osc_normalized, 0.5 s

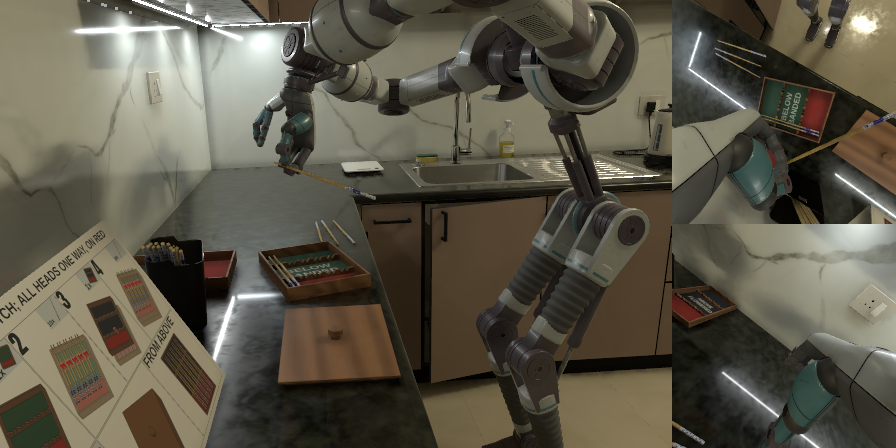R 676 -332 1067, 0 0 -100, 100 0 0, 119, tips 21 -14 152, 30 130 154, 6 130 154. L 728 207 1080, 51 61 -61, 19 61 77, 0, tips 25 -51 133, 28 -66 135, 9 -55 81. Base. Camera 814 1361 1284, -16 -95 -28, -98 18 -4

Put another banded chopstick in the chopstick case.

[0.000, 0.000, 0.000, 0.000, 0.000, 0.000, -1.00, 0.000, 0.000, 0.000, 0.000, 0.000, 0.000, 0.000, 0.000, 0.000, -0.015, -0.315, -0.382, -0.030, 0.338, -0.424, 1.00, 0.000, 0.000, 0.000, 0.000, 0.000, 0.000, 0.000, 0.000, 0.000, 0.000, 0.000, 0.000]
